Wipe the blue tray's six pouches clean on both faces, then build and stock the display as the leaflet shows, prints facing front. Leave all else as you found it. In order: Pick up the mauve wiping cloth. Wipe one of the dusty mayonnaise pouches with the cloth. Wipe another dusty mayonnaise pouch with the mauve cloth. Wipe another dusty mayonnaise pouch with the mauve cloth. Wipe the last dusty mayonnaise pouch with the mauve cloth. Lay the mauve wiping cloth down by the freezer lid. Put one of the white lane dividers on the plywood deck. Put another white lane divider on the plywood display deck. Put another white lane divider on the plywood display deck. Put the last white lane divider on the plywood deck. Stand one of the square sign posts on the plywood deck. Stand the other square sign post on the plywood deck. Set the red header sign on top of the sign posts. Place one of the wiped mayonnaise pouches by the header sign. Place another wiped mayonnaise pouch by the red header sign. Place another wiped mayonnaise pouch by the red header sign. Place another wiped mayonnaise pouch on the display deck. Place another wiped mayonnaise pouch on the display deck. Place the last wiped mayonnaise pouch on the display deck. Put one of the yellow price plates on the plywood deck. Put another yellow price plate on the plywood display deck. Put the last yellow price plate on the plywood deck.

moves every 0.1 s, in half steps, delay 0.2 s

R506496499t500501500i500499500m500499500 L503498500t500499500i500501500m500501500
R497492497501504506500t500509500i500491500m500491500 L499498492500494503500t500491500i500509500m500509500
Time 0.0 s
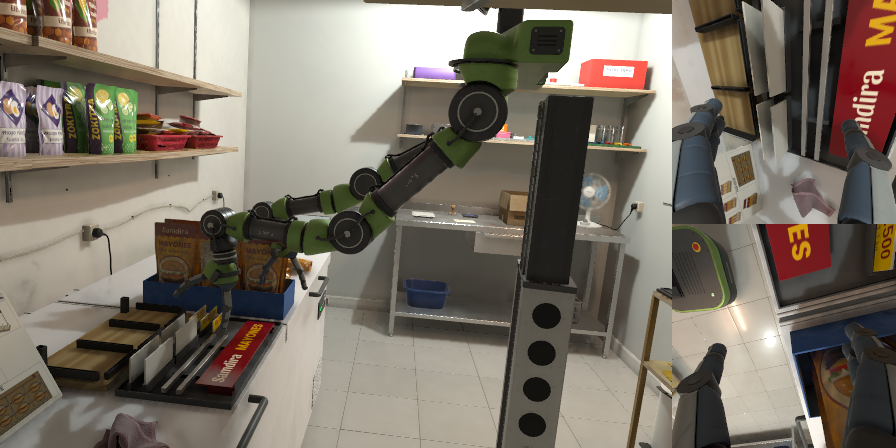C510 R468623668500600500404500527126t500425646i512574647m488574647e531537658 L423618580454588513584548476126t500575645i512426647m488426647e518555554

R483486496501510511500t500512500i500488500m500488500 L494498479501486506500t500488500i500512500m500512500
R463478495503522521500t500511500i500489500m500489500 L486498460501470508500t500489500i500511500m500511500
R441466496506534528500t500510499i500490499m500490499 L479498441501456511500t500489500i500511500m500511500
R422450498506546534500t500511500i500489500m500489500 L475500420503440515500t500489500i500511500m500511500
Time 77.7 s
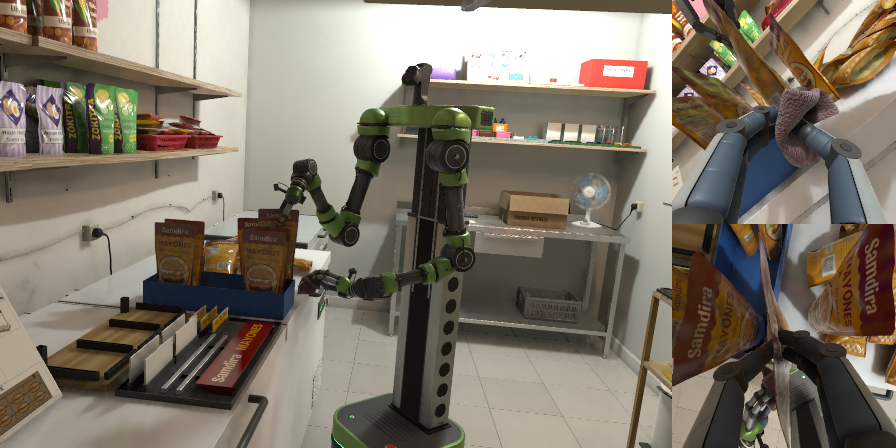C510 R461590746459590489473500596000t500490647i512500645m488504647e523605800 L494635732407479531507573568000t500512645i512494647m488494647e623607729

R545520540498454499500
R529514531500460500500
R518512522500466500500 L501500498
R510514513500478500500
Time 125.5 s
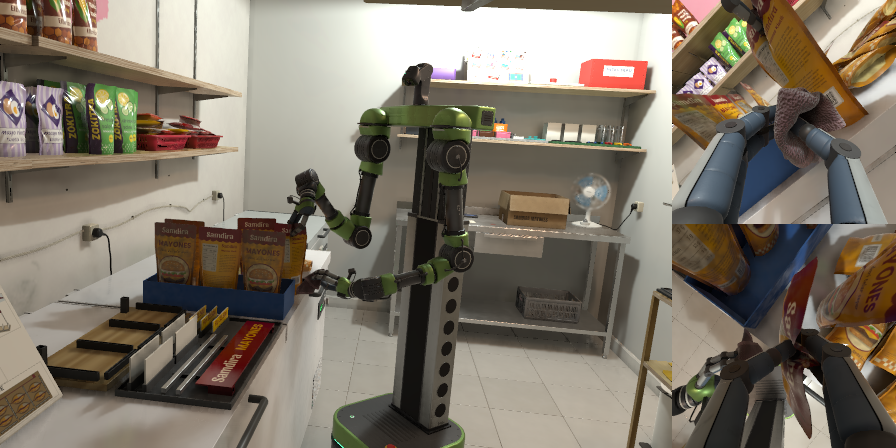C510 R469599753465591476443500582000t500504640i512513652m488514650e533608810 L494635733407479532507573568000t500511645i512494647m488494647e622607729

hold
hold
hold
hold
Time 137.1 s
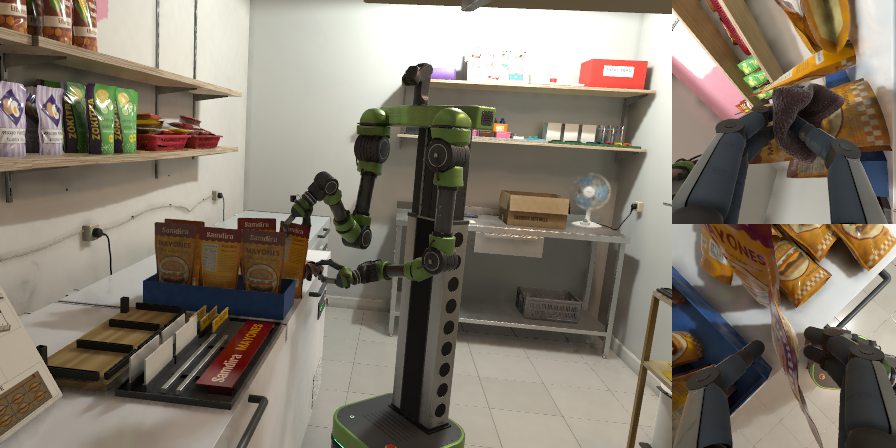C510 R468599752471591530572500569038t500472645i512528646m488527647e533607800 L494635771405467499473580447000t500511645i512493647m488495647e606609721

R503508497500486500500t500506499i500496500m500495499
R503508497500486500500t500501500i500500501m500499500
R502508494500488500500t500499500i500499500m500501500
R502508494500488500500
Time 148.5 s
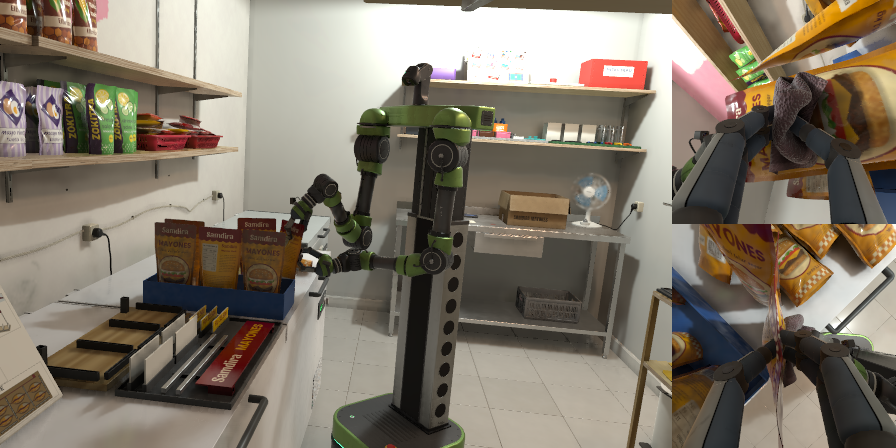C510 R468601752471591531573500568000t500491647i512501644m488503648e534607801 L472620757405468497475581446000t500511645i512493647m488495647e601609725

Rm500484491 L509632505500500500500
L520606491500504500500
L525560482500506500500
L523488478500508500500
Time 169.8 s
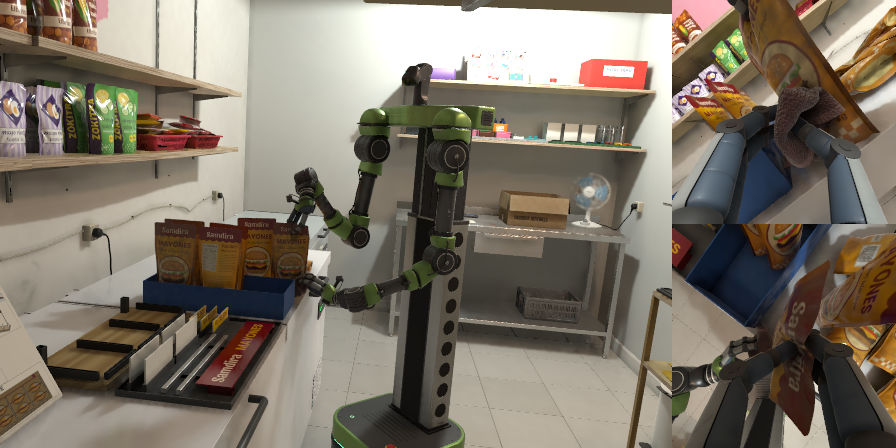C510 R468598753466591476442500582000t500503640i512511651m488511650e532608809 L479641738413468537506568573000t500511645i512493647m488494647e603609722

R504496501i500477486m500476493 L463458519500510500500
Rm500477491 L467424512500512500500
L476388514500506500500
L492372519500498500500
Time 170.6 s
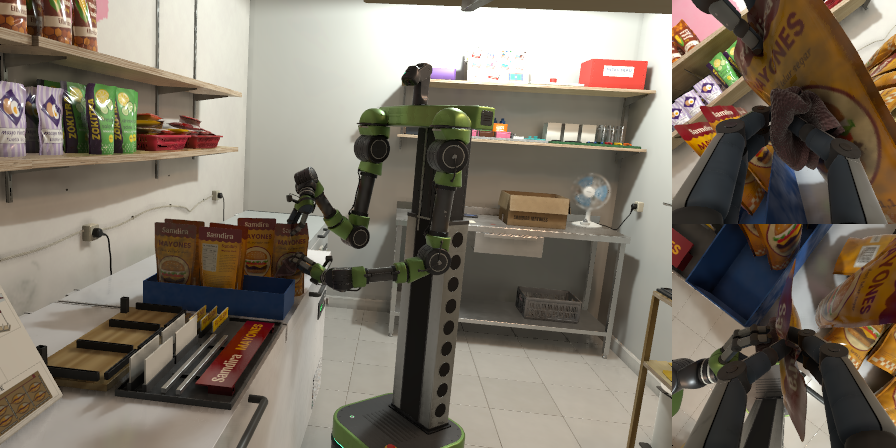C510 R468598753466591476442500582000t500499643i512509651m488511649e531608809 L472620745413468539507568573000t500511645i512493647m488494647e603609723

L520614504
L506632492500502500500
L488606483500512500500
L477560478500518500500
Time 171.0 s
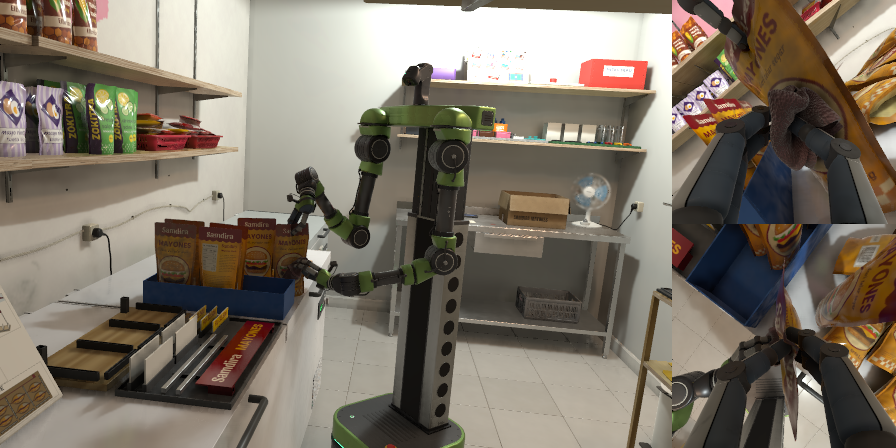C510 R469598753466591476442500582000t500499643i512509651m488510649e531608809 L476634746412467533502568573000t500511645i512493647m488494647e605609723

Ri500479489 L471488481500520497500
L473428488498516499500
L482382500498508499500
L494366513500498500500
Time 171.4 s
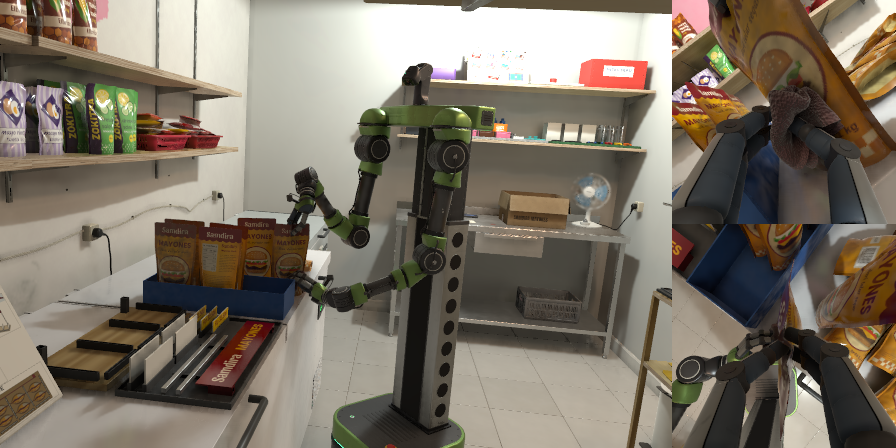C510 R468598753466591476442500582000t500496644i512508650m488508649e531608809 L472638743415467542510568573000t500511645i512493647m488494647e595608721

L512392526500488500500
Rt500516492 L526438529502482501500
L532508524502480501500
Rt500519490 L531568515502484501500
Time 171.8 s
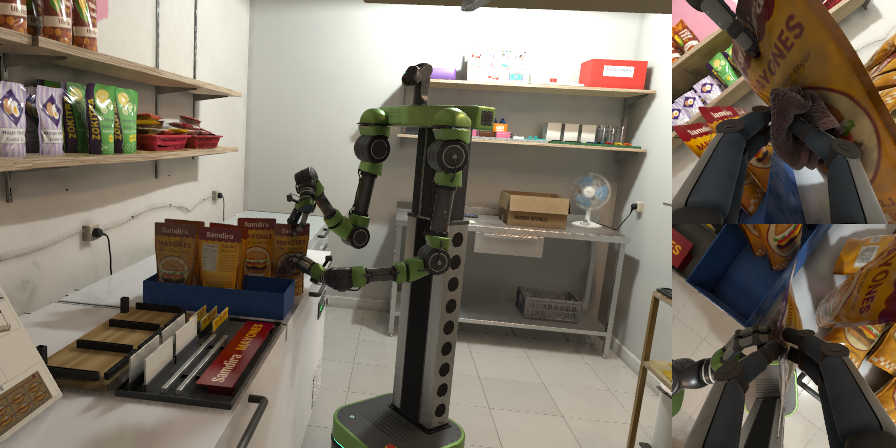C510 R468598753466591476442500582000t500493646i512506648m488505648e531608809 L472620746413468538507568573000t500511645i512493647m488494647e603609723

L520614504500492500500
L508632494500502500500
L490606484500512500500
L478560479500518500500
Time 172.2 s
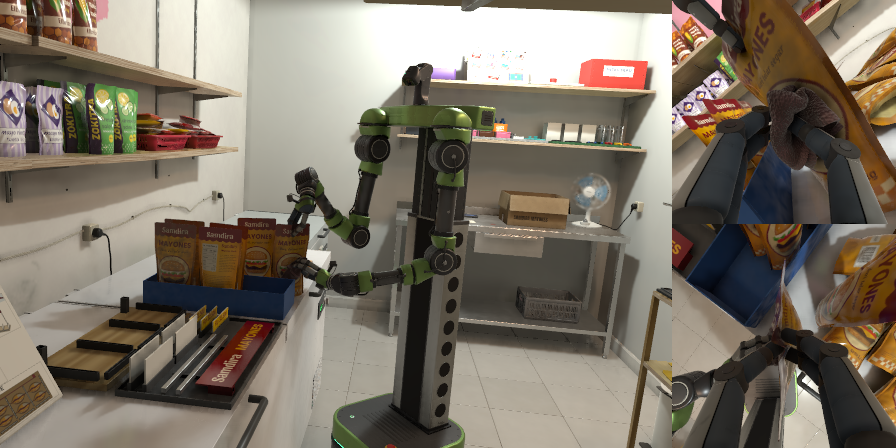C510 R469598753466591476442500582000t500492646i512505648m488505647e532608809 L476634746412467533502568573000t500511645i512493647m488494647e604609723

L472488480500520497500
L475428487500516497500
L482382500
Ri500485492 L494366513500498500500
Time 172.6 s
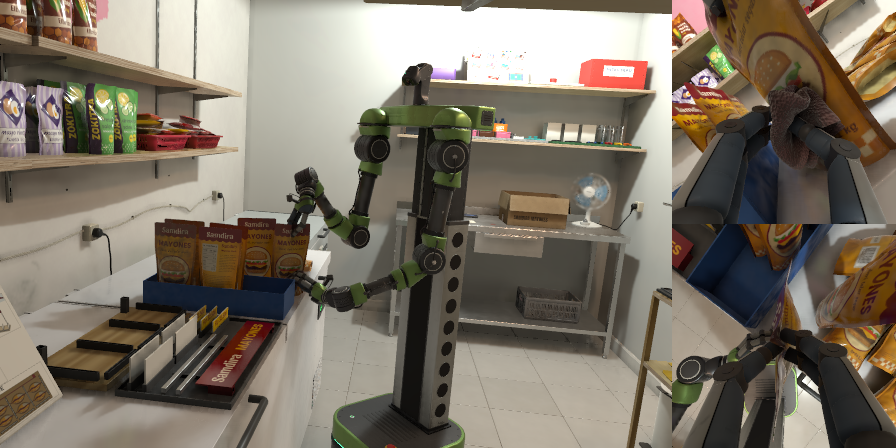C510 R468598753466591476442500582000t500491647i512504648m488504646e531608809 L472638743415467542510568573000t500511645i512493647m488494647e595608721

L512392526499488502500
L526436529502482501500
L532506524502480501500
L530568514502484501500
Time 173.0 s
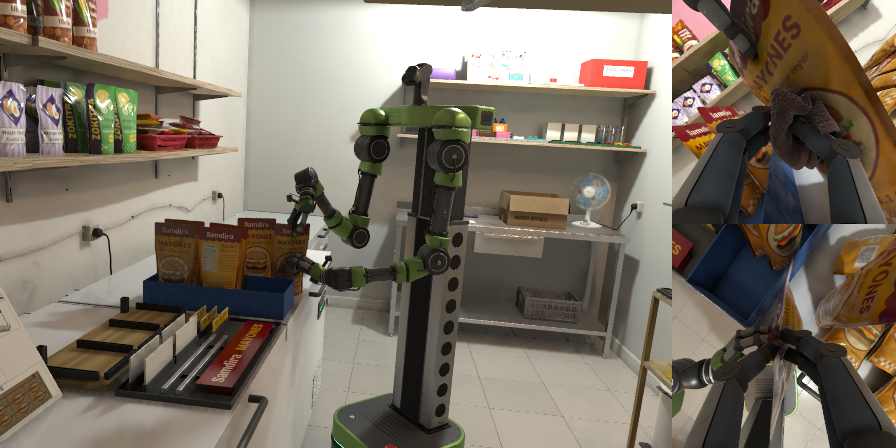C510 R468598753466591476442500582000t500491647i512504648m488504647e532608809 L472620746413468539507568573000t500511645i512493647m488494647e603609723

L520616504500492500500
L506634492500502500500
L490606484500512500500
L478558479500518500500
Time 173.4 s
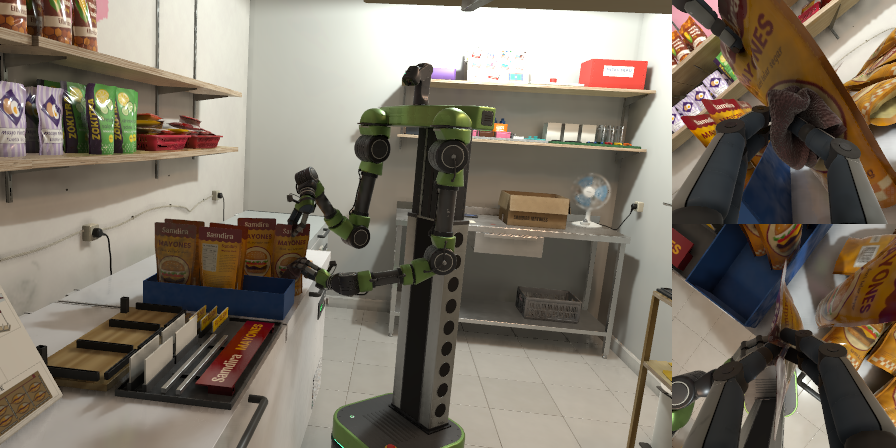C510 R469598753466591476442500582000t500492646i512504648m488505647e532608809 L475634747412467533502568573000t500511645i512493647m488494647e604609723

L474486481500518500500
L475428487498516499500
L482382500498508499500
L494366513500500500500
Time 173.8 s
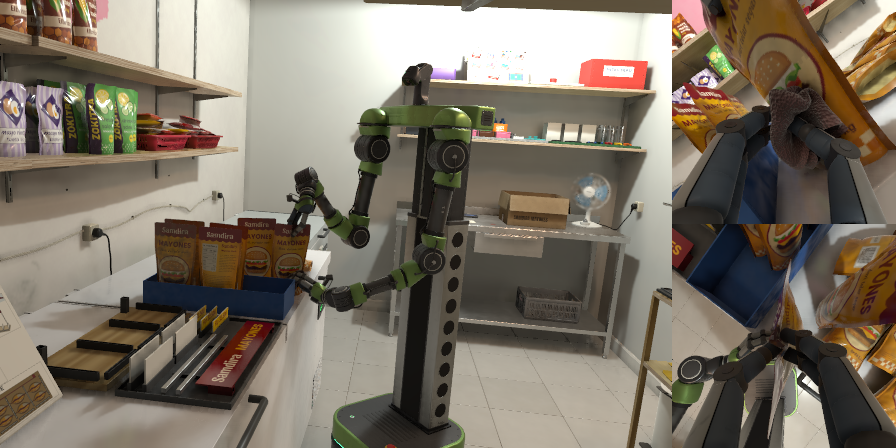C510 R468598753466591476442500582000t500490647i512503648m488503646e531608809 L472638744415467542509568573000t500511645i512493647m488494647e595608721

Rt500523488 L512392526500490500500
L526436529502482501500
L531506523502480501500
L530568514502482501500
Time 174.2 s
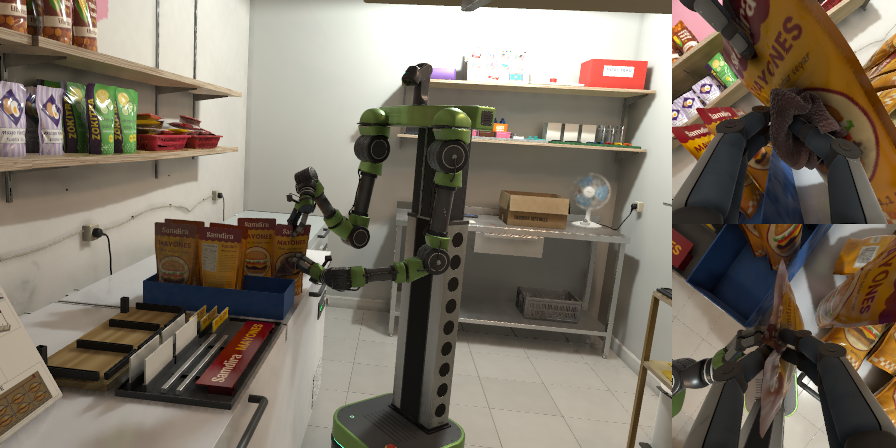C510 R468598753466591476442500582000t500489647i512503648m488502645e532608809 L472620746414468539507568573000t500511645i512493647m488494647e603609723

L519616502500492500500
L506634492501502498500
L490606484500512500500
L478558479500518500500
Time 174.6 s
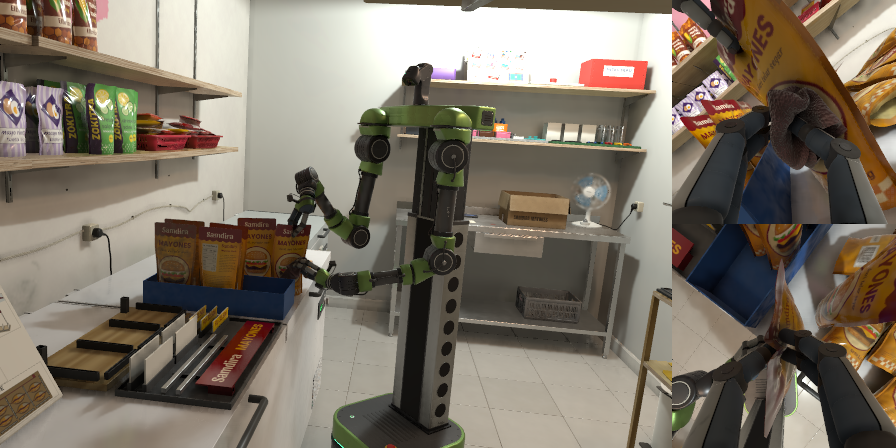C510 R469598753466591476442500582000t500490647i512503648m488502646e531608809 L475634747412467533502568573000t500511645i512493647m488494647e604609723

L474486481500518500500
L476428488498516499500
L483382502498508499500
Rm500487495 L494366513500498500500
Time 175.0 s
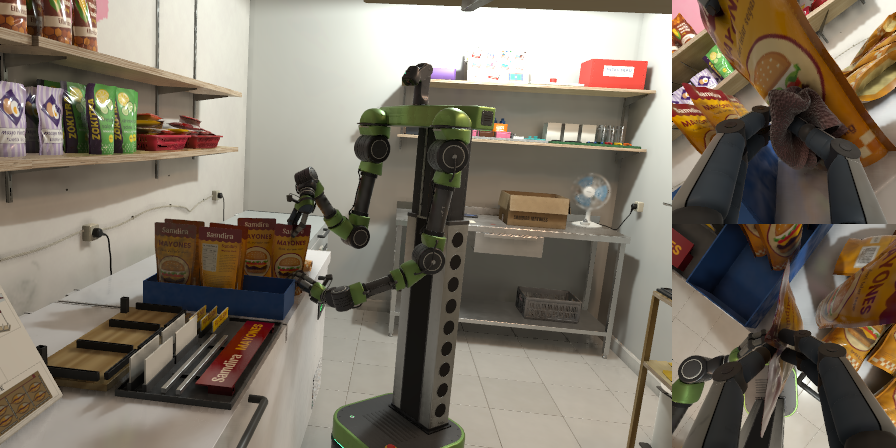C510 R468598753466591476442500582000t500489648i512502647m488501645e531608809 L471638744415467542509568573000t500511645i512493647m488494647e595608721

L511392525500488500500
L524436528502482501500
L531506523502482501500
L530568514502484501500
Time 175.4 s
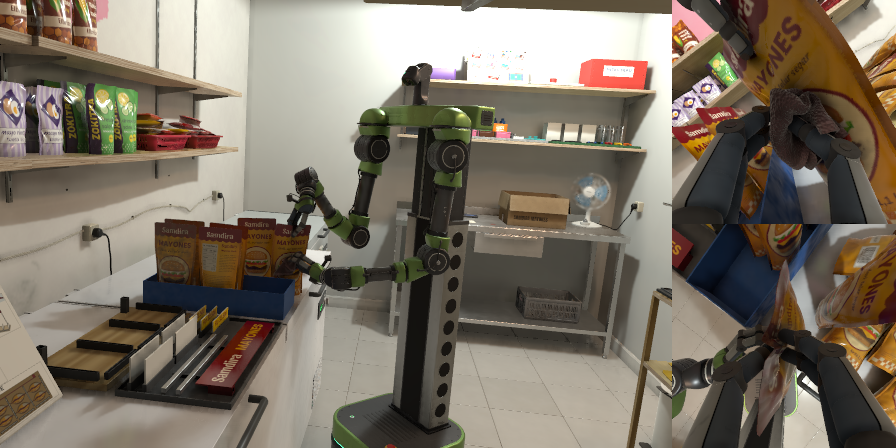C510 R468598753466591476442500582000t500489647i512503647m488502645e532608809 L472620747413468537506568573000t500511645i512493647m488494647e603609723

L519614502500492500500
L508632494501500498500
L495604488500508500500
L490564484500510500500
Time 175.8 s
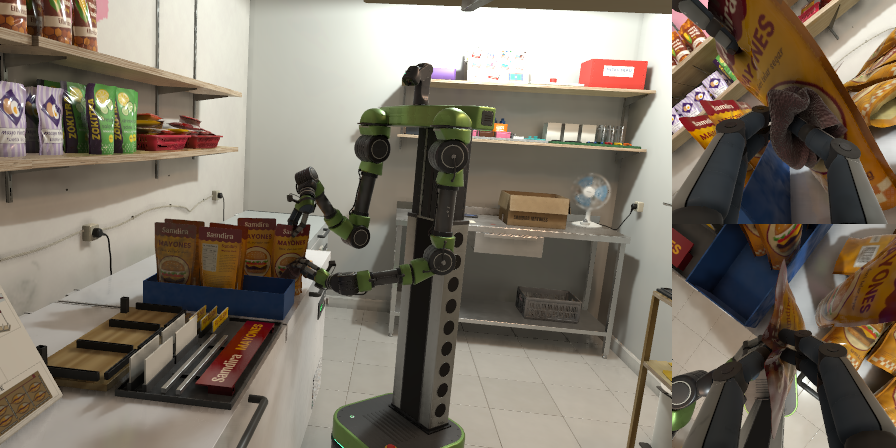C510 R469598753466591476442500582000t500490647i512504648m488501646e531608809 L475634748412467533502568573000t500511645i512493647m488494647e603609723

L503522477
L524498468
L547484459498498496500
L564476451497496495500
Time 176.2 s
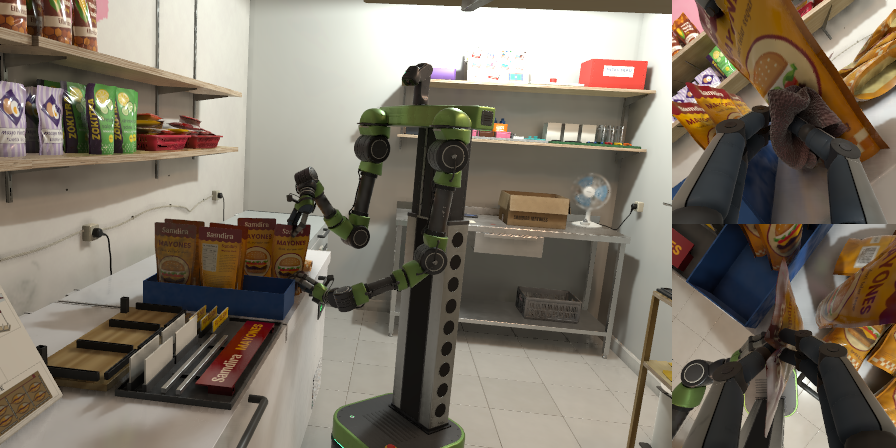C510 R468598753466591476442500582000t500490647i512504648m488501645e531608809 L475641744413467537505568573000t500511645i512493647m488494647e598608722

L578472450493492489500
L585470456490490487500
L578474466490490487500
L562478476492490488500
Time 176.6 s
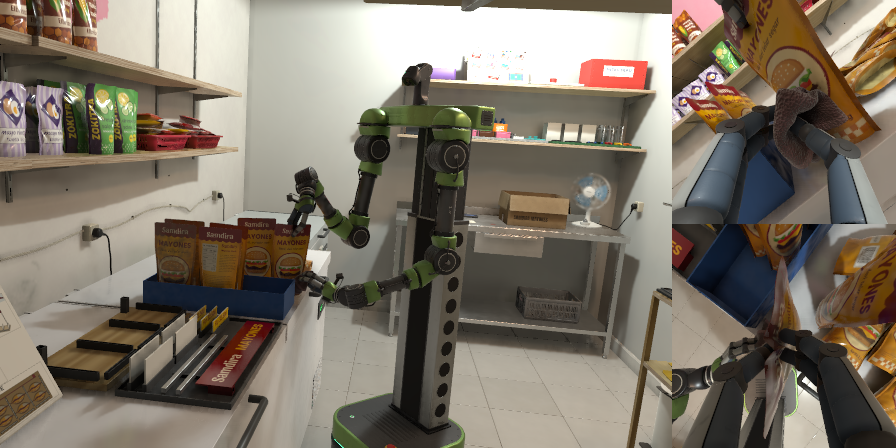C510 R468598753466591476442500582000t500490647i512504647m488501645e531608809 L486638736410473535507570571000t500511645i512493647m488494647e612608725

L537486486
hold
hold
hold
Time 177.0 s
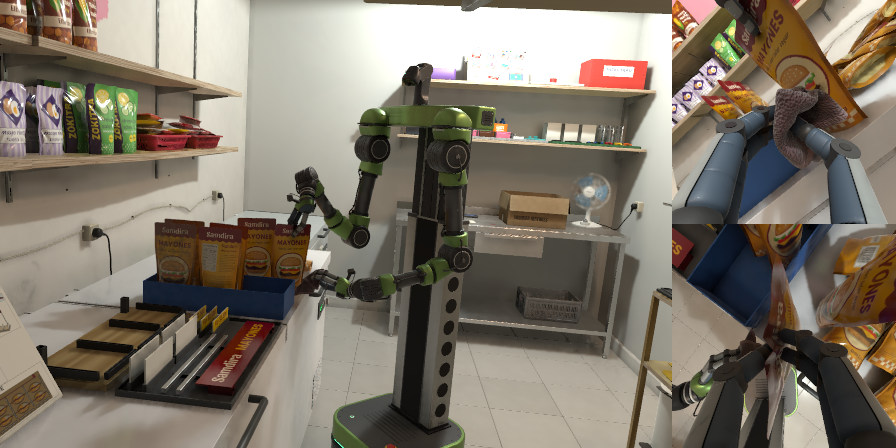C510 R468598753466591476442500582000t500489647i512503646m488500646e531608809 L494635733408479532507573568000t500511645i512493647m488494647e622607729

hold
hold
hold
hold
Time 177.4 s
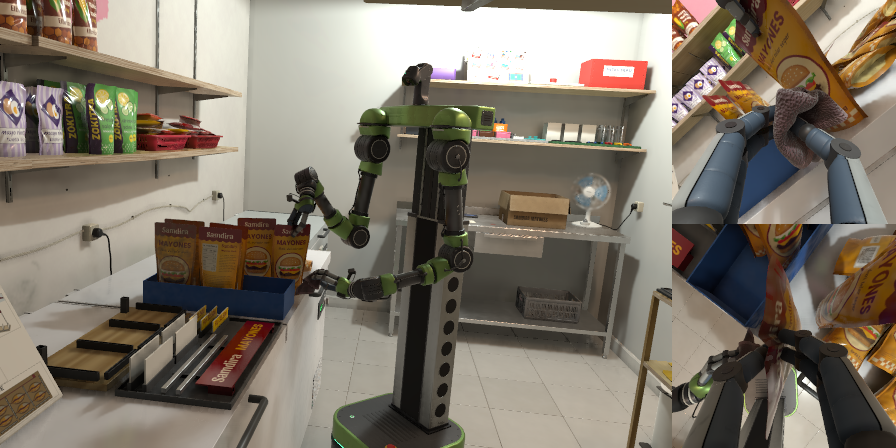C510 R468598753466591476442500582000t500489647i512502646m488501646e531608809 L494635733408479532507573568000t500511645i512493647m488494647e622607729

R502494501
R500494500t500521489
R500494500t500514492i500496497m500495497
Rt500499496i500515501m500514502
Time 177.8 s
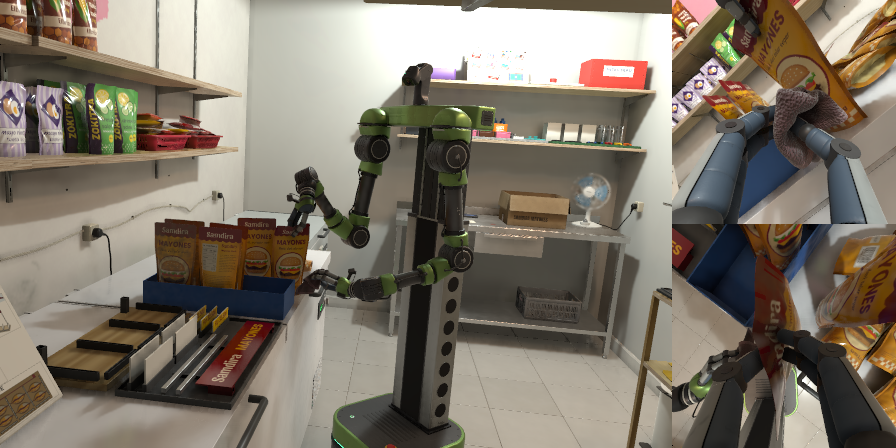C510 R468597753466591476442500582000t500487648i512498645m488500644e531608809 L494635733408479532507573568000t500511645i512493647m488494647e622607729

Rt500488497i500523502m500523503
Rt500483499i500522502m500521502
Rt500485500i500523500m500518501
Rt500494500i500512500m500509500
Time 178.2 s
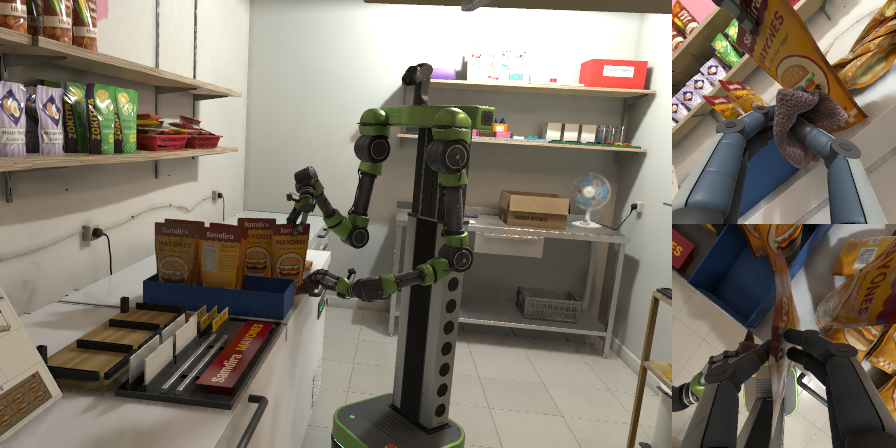C510 R468597753466591476442500582021t500479645i512516646m488517646e531608808 L494635733408479532507573568000t500511645i512493647m488494647e622607729

Ri500505500
Rm500501500
hold
Ri500499500
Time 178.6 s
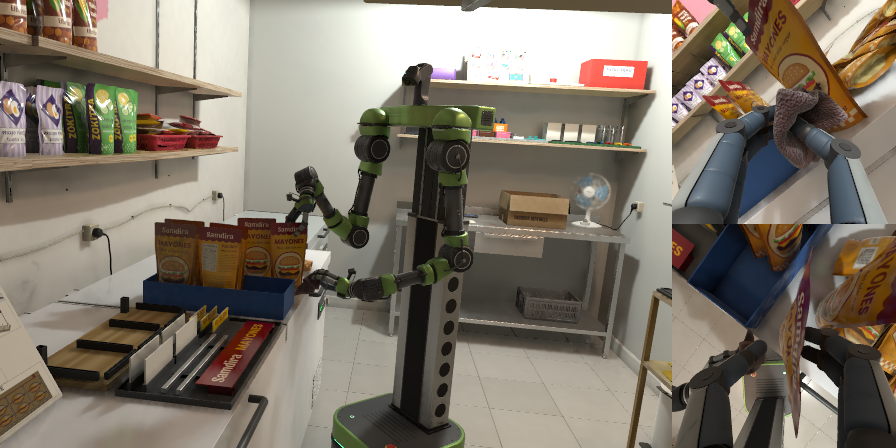C510 R468597753466591476442500582037t500473645i512527646m488526646e531608808 L494635733408479532507573568000t500511645i512493647m488494647e622607729

hold
hold
hold
hold
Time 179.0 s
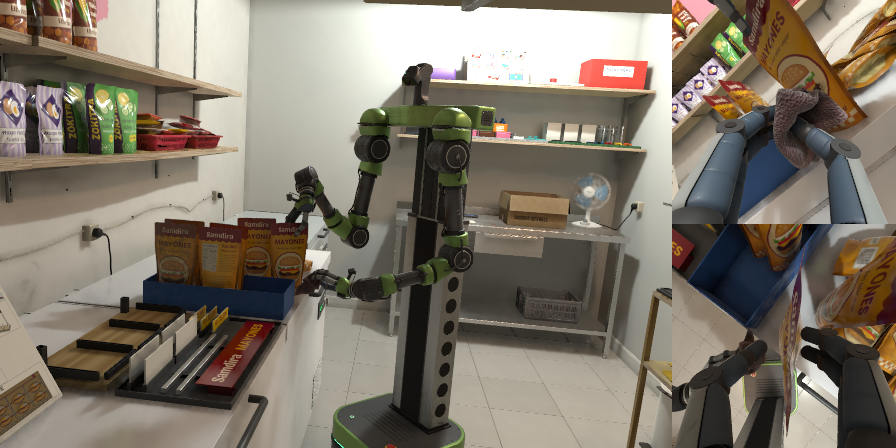C510 R468597753466591476442500582036t500473645i512526646m488526646e531608808 L494635733408479532507573568000t500511645i512493647m488494647e622607729

hold
hold
hold
hold
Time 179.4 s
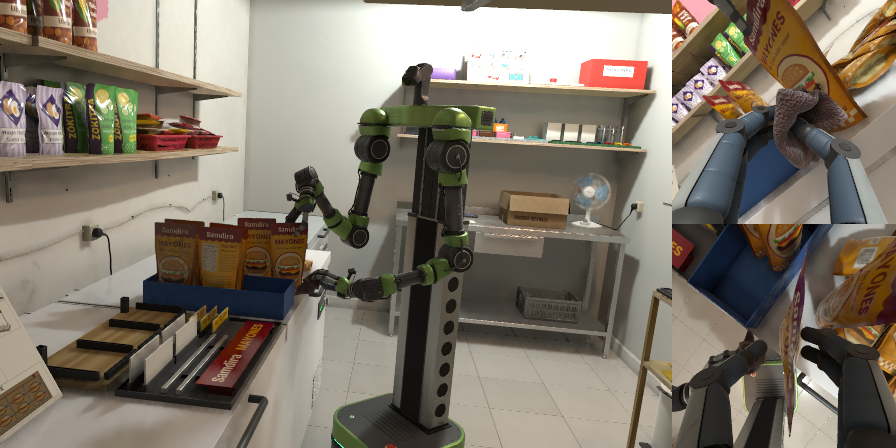C510 R468597753466591476442500582036t500473645i512526646m488526646e531608808 L494635733408479532507573568000t500511645i512493647m488494647e622607729

R502504504499504502500t500501500
R501510506499508502500t500505498i500496499m500496499
R501514508500512500500t500502500i500499500m500499500
R501514508500514500500t500506498i500495499m500495499
